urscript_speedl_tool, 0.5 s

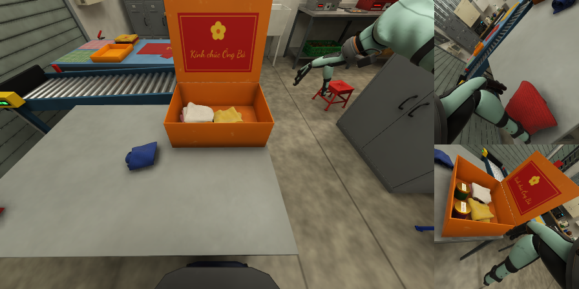R 308 251 457, 0 100 0, -67 0 74, 81, tips 13 -8 104, 18 86 105, 3 87 106. L -696 397 76, 0 100 0, 6 0 -100, 81, tips 13 11 103, 18 -89 104, 3 -90 105. Base. Head 0 36. Camera 474, 0 77 64, 100 0 0

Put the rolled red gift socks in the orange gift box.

speedl(in_tool([0.000, 0.000, 0.000, 0.00, 0.00, 0.00]), a=5) # right
rq_move(0) # right
set_thumb([0.000, 0.000, 0.000]) # right
set_index([0.000, 0.000, 0.000]) # right
set_middle([0.000, 0.000, 0.000]) # right
speedl(in_tool([-0.005, 0.000, 0.059, 0.00, 0.00, 0.00]), a=5) # left
rq_move(0) # left
set_thumb([0.000, 0.000, 0.000]) # left
set_index([0.000, 0.000, 0.000]) # left
set_middle([0.000, 0.000, 0.000]) # left
set_base([0.000, 0.000, 0.000])
set_head([0.00, 0.00])
